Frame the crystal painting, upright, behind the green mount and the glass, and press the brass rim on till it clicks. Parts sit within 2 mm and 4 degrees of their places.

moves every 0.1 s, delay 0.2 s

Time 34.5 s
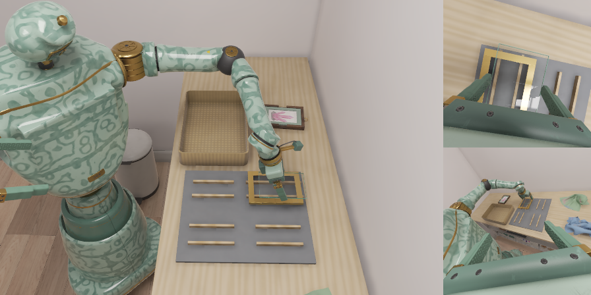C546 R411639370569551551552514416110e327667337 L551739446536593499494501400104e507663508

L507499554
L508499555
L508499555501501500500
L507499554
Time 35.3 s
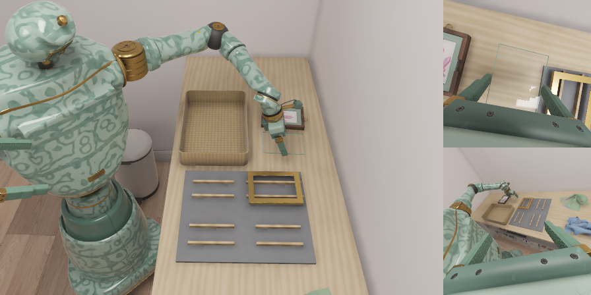C546 R411639370569551551552514416110e327667337 L557738490535594498492501400104e493664544

L507502554501500499500
L507503554501501499500e480503520
L507504554e482504517
L507507553500501500500e485503513
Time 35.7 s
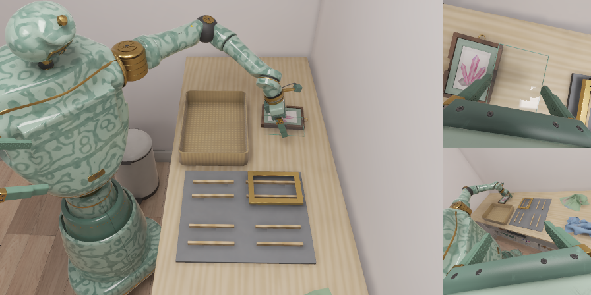C546 R411640370569551551552514416110e327667337 L559739513535594498491502400104e484664554

L507511552e489502508
Re500500501 L505516542e495503504
L503520525
L502517511
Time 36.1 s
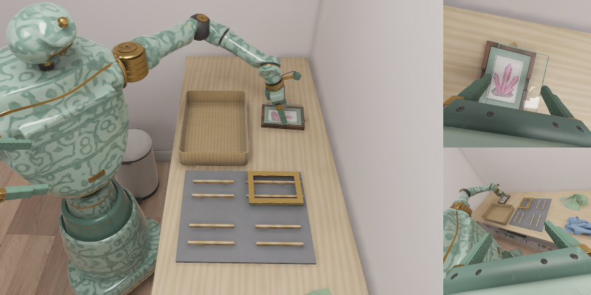C546 R411639370569551551552514416110e327667337 L562745535534594498489501401104e480666558

hold
hold
L499499500
hold
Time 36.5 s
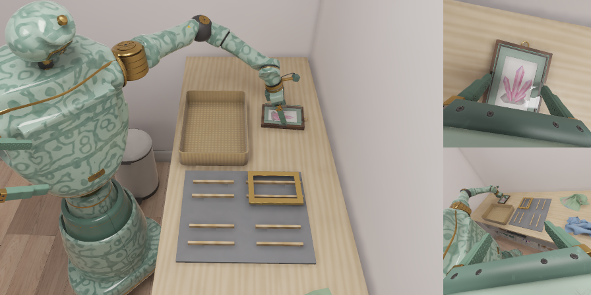C546 R411640370569551551552514416110e327667337 L563749537535594498490502401104e481666557

L500500500500501500500
L500500499
L500501499
L499503500
